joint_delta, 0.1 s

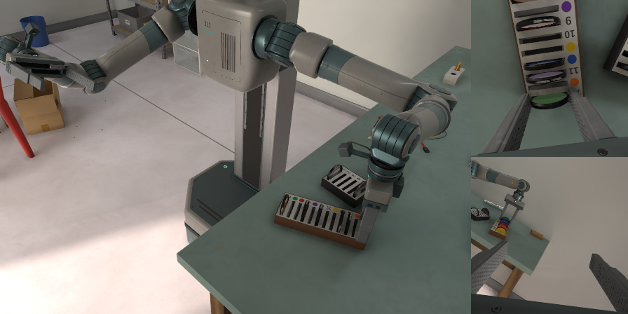R joints 59 18 -26 84 115 -76 110, 656 11 282, -13 99 -7, 91 14 40, 128. L joints -53 73 67 106 -97 105 -68, 329 692 42, 0 0 -100, -93 -37 0, 59. Torso joints 573. Camera 949 868 691, -57 -55 -62, -70 72 1

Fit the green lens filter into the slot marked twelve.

L500501499499500500500519
